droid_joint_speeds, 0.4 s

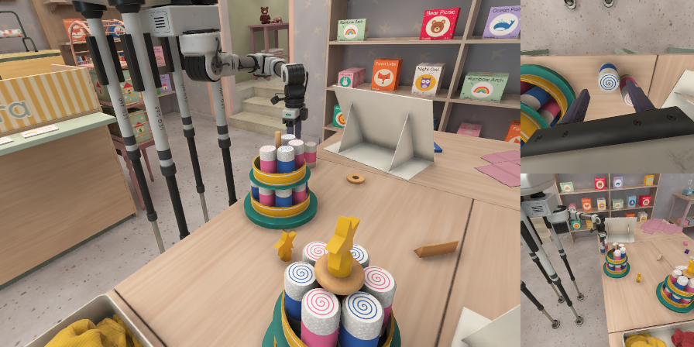R joints -100 83 96 141 99 91 127, 508 147 889, 0 0 -100, -22 98 0, 66. Torso joints 675. Base. Camera 1027 -643 1274, -58 66 -49, 77 63 -6

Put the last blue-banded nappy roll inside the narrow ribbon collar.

[-0.03, -0.02, 0.02, -0.01, 0.03, 0.01, 0.03, 0.40, 0.000, 0.000, 0.000, 0.000]
